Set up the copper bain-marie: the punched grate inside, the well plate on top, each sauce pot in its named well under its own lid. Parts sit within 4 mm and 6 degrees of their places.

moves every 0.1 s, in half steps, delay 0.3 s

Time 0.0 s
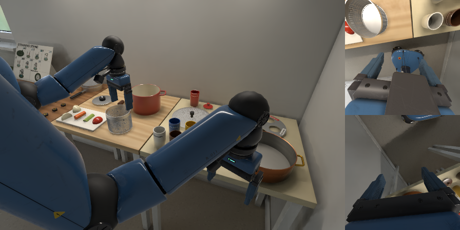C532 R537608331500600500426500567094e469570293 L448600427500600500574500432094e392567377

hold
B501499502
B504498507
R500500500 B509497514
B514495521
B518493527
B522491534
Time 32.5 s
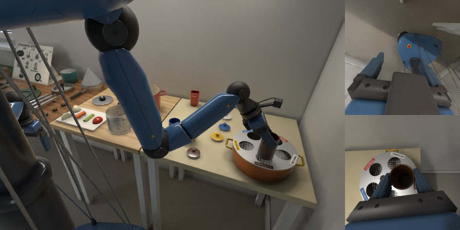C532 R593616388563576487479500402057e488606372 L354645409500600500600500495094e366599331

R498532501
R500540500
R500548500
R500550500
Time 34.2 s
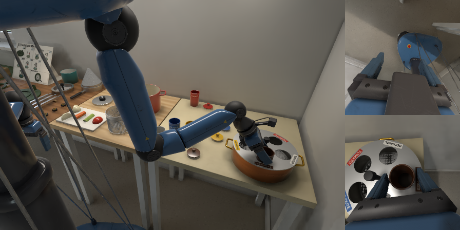C532 R593634388562577487479500402073e483607371 L354645409500600500600500495094e366599331

R477450543500492500500
R457472569500488500509
R440488576500486500500
R427496573498486501500
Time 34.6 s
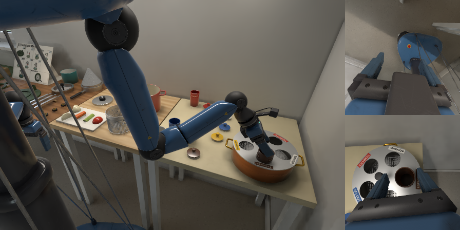C532 R592623390563577487480501402073e485607372 L354645409500600500600500495094e366599331

R420500568500484500500
R414504560500484500500
R408506554500482500500
R406506548500482500500
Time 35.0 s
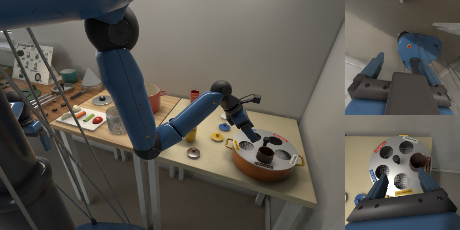C532 R579619406564577493489500401082e479608372 L354645409500600500600500495094e366599331

R405506542501482502500
R403506538501482502500
R401506535500482500500
R398508530500484500500
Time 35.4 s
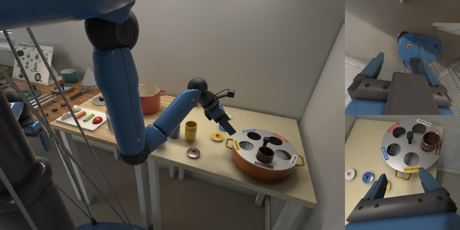C532 R559620418565576501502500400082e469609367 L354645409500600500600500495094e366599331

R398508525501484502500
R398508521501482502500
R397508519500484500500
R395510515500484500500
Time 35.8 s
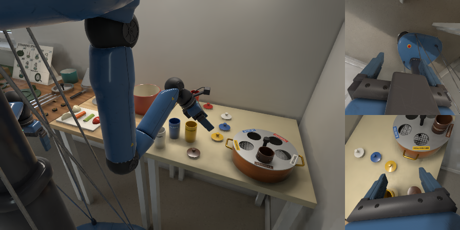C532 R535622426564576511517500401082e462608354 L354645409500600500600500495094e366599331

R396510513501484502500
R398512507499486503500
R401512504499486503500
R409514502500486500500
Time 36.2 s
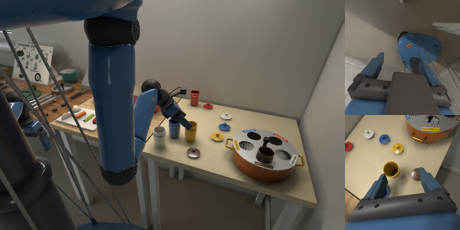C532 R512623429562576518529500404082e465606343 L354645409500600500600500495094e366599331

R431516501500490500500
R457516499499494503500
R479510499
hold
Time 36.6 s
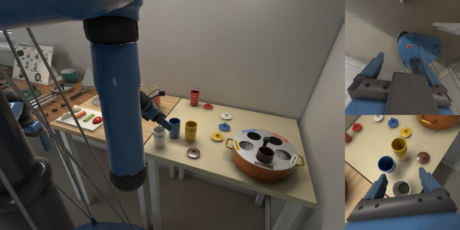C532 R493625430560576524538500407082e472605341 L354645409500600500600500495094e366599331

R500500500500500500500
hold
R498502501
R499512503
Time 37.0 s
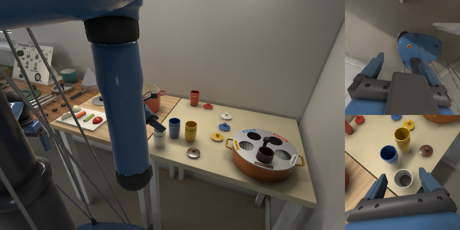C532 R487627430559577526540500408082e475605341 L354645409500600500600500495094e366599331

R499524503
R501536502
R501542502501498502465
R500540500
R500530500
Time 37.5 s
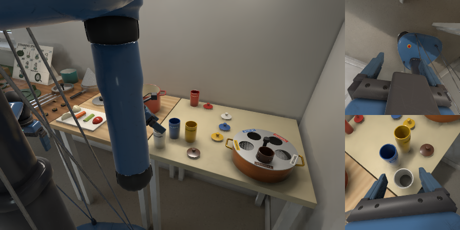C532 R487630430559576525540500408082e475605341 L354645409500600500600500495094e366599331

R500516500
hold
hold
hold
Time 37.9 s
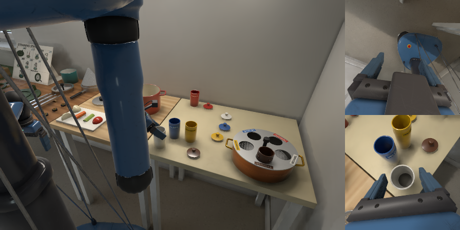C532 R487638430558577526541500409078e475605339 L354645409500600500600500495094e366599331

hold
hold
R500484500
R500464500
R500442500
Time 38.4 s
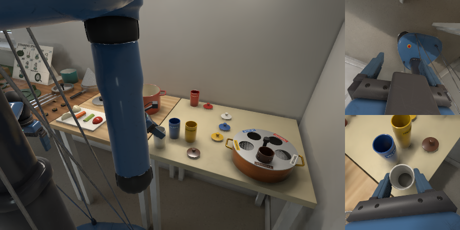C532 R487639430558577526541500409057e475604339 L354645409500600500600500495094e366599331

R502426499
R514414502501502497500
R532410502501506497500
R560426503500510500500
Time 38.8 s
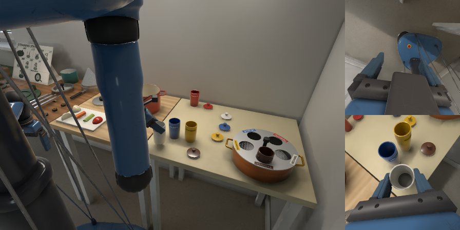C532 R487630430558577526541500409057e475605340 L354645409500600500600500495094e366599331

R587448503500512500500
R602464502501512497500
R607470499501514497500
R607474495499514498500
